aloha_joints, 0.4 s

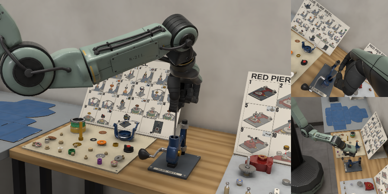R joints -5 29 80 27 -84 -41, 702 156 173, -3 2 -100, 64 77 0, 1, tips 23 42 129, 24 71 131, 8 53 81, -13 50 72. Torso joints 730. Base. Camera 360 -660 440, 28 93 -25, 96 -28 5
[-0.079, 0.514, 1.399, 0.467, -1.463, -0.724, 0.01, 0.023, 0.042, 0.129, 0.024, 0.071, 0.131, 0.008, 0.053, 0.081, -0.013, 0.050, 0.072, 0.730, 0.000, 0.000, 0.000]

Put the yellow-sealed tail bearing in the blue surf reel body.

[-0.078, 0.489, 1.279, 0.478, -1.333, -0.792, 0.00, 0.023, 0.045, 0.127, 0.024, 0.069, 0.130, 0.008, 0.053, 0.081, -0.013, 0.050, 0.072, 0.730, 0.000, 0.000, 0.000]
